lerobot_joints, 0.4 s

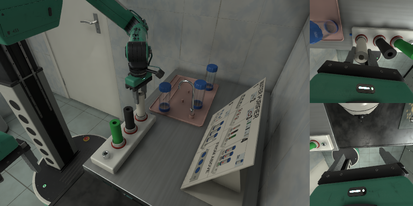R joints 32 73 -42 115 -106 88 -145, 466 -434 1065, 0 0 -100, 0 -100 0, 110. L joints 43 24 -67 101 50 -97 51, 502 70 951, -1 0 -100, -25 -97 0, 37. Torso joints 833. Base. Camera 798 -483 1429, -30 72 -63, 93 38 -1
{"right_j1.pos": 31.6, "right_j2.pos": 73.5, "right_j3.pos": -41.6, "right_j4.pos": 115.0, "right_j5.pos": -106.4, "right_j6.pos": 88.0, "right_j7.pos": -144.8, "right_grip.pos": 100, "left_j1.pos": 43.3, "left_j2.pos": 24.5, "left_j3.pos": -66.6, "left_j4.pos": 101.0, "left_j5.pos": 49.5, "left_j6.pos": -97.2, "left_j7.pos": 50.7, "left_grip.pos": 33, "t1.pos": 833.2, "forward.pos": 0.0, "left.pos": 0.0, "turn_left.pos": 0.0}

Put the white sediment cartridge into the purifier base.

{"right_j1.pos": 31.7, "right_j2.pos": 73.4, "right_j3.pos": -41.6, "right_j4.pos": 114.9, "right_j5.pos": -106.5, "right_j6.pos": 88.1, "right_j7.pos": -144.8, "right_grip.pos": 100, "left_j1.pos": 41.9, "left_j2.pos": 24.3, "left_j3.pos": -67.5, "left_j4.pos": 99.0, "left_j5.pos": 47.8, "left_j6.pos": -94.6, "left_j7.pos": 49.7, "left_grip.pos": 25, "t1.pos": 833.2, "forward.pos": 0.1, "left.pos": 0.0, "turn_left.pos": 0.0}
